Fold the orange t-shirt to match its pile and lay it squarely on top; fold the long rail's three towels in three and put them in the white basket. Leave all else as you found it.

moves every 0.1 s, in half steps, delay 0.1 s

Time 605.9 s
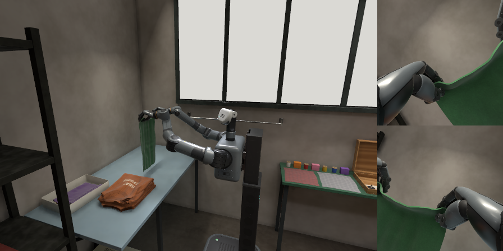C515 R421601709426563478433429524000t518542621i524556624m506557623r487553621e543643704 L404602662432571518567571476000t517458622i524444625m506445624r487450621e476617564

hold
hold
hold
hold
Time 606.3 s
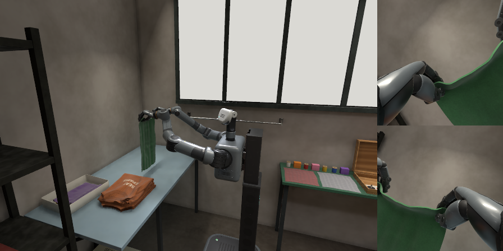C515 R421601709426563478433429524000t518542621i524556624m506557623r487553621e543643704 L404602662432571518567571476000t517458622i524444625m506445624r487450621e476617564

hold
hold
hold
hold
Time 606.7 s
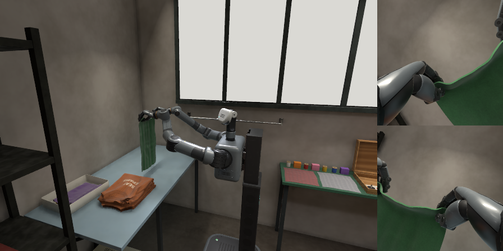C515 R421601709426563478433429524000t518542621i524556624m506557623r487553621e543643704 L404602662432571518567571476000t517458622i524444625m506445624r487450621e476617564

hold
hold
hold
hold
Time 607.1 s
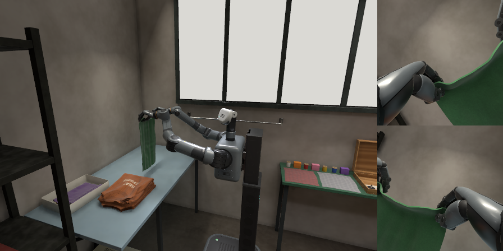C515 R421601709426563478433429524000t518542621i524556624m506557623r487553621e543643704 L404602662432571518567571476000t517458622i524444625m506445624r487450621e476617564

hold
hold
R504510499499500498500 L502508499499500498500
R505520496 L506520498
R509528496499500496500 L511528496499500496500
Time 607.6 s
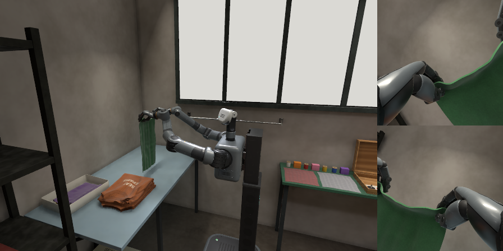C515 R421603709426564478433430524000t518542621i524556624m506557623r487553621e544644704 L404603662432571518567570476000t517458622i524444625m506445624r487450621e476617564

R515534494498500494500 L515534494500500494500
R521540492498500494500 L519540493500500494500
R524544491498500494500 L522544491498500494500
R526544490497498493500 L527542492497500493500
